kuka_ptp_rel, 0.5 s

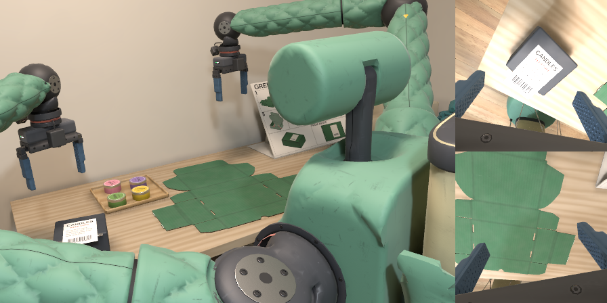R joints -23 131 31 100 127 -85 27, 715 -434 286, -1 0 -100, 0 -100 0, 110. L joints 112 47 -91 109 109 -99 64, 702 186 215, -1 0 -100, 0 -100 0, 110. Torso joints 465. Base. Camera -212 591 566, 65 -69 -33, -74 -67 -5

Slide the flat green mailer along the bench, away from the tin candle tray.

R: PTP_REL {A1 -0.47, A2 0.31, A3 0.09, A4 -0.35, A5 0.11, A6 0.09, A7 -0.12}
L: PTP_REL {A1 -0.21, A2 -0.05, A3 -0.10, A4 -0.35, A5 -0.09, A6 0.06, A7 -0.32}
SET_base({forward -115.3, left -35.7, turn_left -9.38})
